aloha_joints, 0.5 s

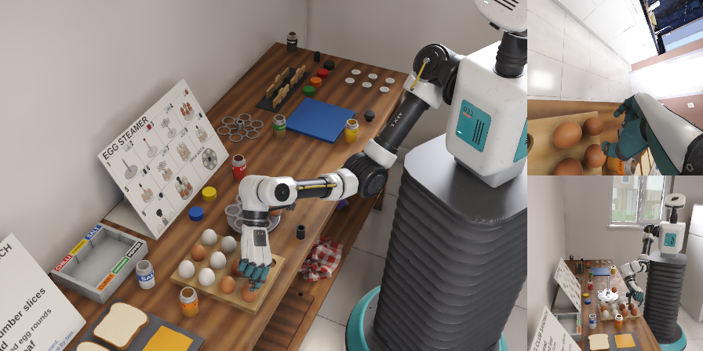R joints 38 -1 78 30 -83 -82, 627 -135 96, 40 -8 -91, 19 98 0, 33, tips 15 13 124, 15 80 125, 6 43 74, -10 40 66, -21 40 59. Torso joints 325. Base. Camera 1077 674 1268, -39 -63 -67, -85 53 -1
[0.662, -0.026, 1.362, 0.532, -1.456, -1.435, 0.35, 0.015, 0.013, 0.124, 0.015, 0.080, 0.125, 0.006, 0.043, 0.074, -0.010, 0.040, 0.066, -0.021, 0.040, 0.059, 0.325, 0.000, 0.000, 0.000]

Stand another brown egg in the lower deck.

[0.637, -0.028, 1.235, 0.544, -1.325, -1.515, 0.35, 0.015, 0.013, 0.124, 0.015, 0.080, 0.125, 0.006, 0.044, 0.073, -0.010, 0.040, 0.066, -0.021, 0.040, 0.059, 0.325, 0.000, 0.000, 0.000]
